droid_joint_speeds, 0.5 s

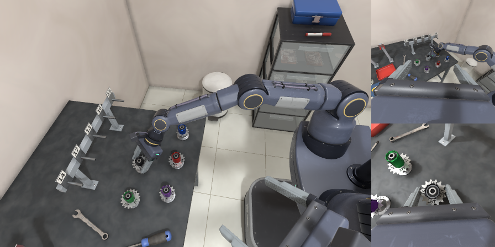R joints -14 82 -15 30 24 41 132, 775 26 44, 45 44 -78, 70 -72 0, 63. L joints 4 -18 -11 105 38 57 105, 418 258 441, 70 -57 -43, -63 -77 0, 110. Torso joints 495. Camera 491 369 825, 13 -58 -81, -99 -14 -6

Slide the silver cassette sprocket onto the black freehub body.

[0.02, 0.06, 0.01, -0.02, 0.01, -0.03, -0.03, 0.52, 0.00, 0.00, 0.00, 0.00, 0.00, 0.00, 0.00, 0.00, 0.000]
